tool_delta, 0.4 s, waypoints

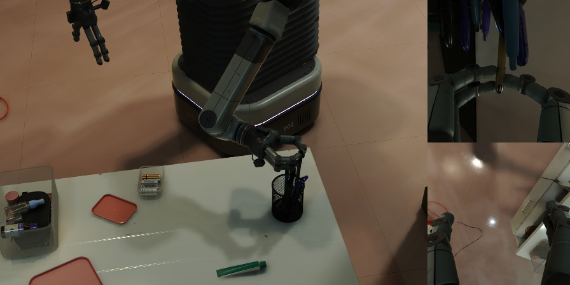R -408 1125 1732, 0 100 0, 62 0 -78, 126, tips 0 -75 146, 12 74 147, -12 74 147. L 169 1195 1304, 84 6 -54, 54 5 84, 5, tips 0 13 128, 12 -9 130, -12 -9 130. Camera 1369, -3 66 75, 100 4 0

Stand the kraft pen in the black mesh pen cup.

R500500500 L539500500500501500495t500494497i500504498m500504499
